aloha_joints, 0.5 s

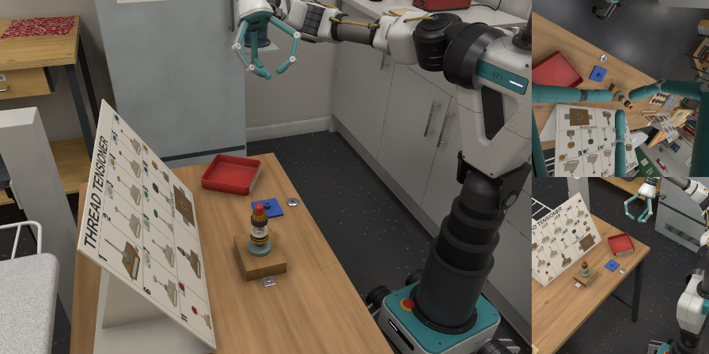R joints 69 74 -36 97 -57 100 129, 454 -275 247, 1 64 -77, 13 76 63, 27, tips 0 -19 167, 17 10 167, -17 10 167. Torso joints 271. Camera 867 518 640, -36 -73 -58, -90 44 1
[1.204, 1.292, -0.633, 1.699, -0.997, 1.745, 2.253, 0.15, 0.000, -0.019, 0.167, 0.017, 0.010, 0.167, -0.017, 0.010, 0.167, 0.271]

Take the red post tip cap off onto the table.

[1.552, 0.894, -1.033, 1.533, -1.150, 1.765, 2.215, 0.15, 0.000, -0.020, 0.167, 0.018, 0.010, 0.167, -0.018, 0.010, 0.167, 0.270]
